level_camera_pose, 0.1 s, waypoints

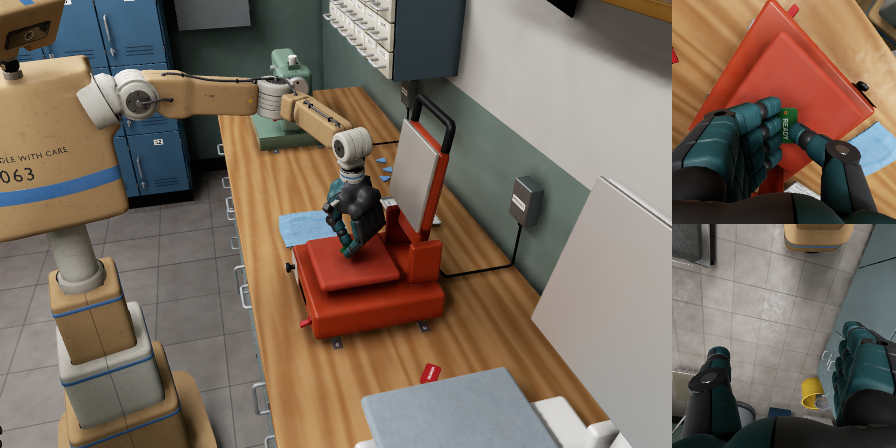R -657 788 501, 0 100 0, 90 0 44, 156, tips 0 -96 181, 43 93 184, 14 93 184, -14 93 184, -43 93 184. L 35 809 1152, 1 100 -1, -83 1 56, 9, tips 0 20 180, 43 -15 184, 14 -15 184, -14 -15 184, -43 -15 184. Camera 1002, -1 55 83, 100 1 0
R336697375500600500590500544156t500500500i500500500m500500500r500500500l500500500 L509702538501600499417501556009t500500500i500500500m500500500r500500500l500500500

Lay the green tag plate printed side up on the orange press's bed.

L509702538501600499418501556000t500479490i500509496m500509496r500509496l500509496
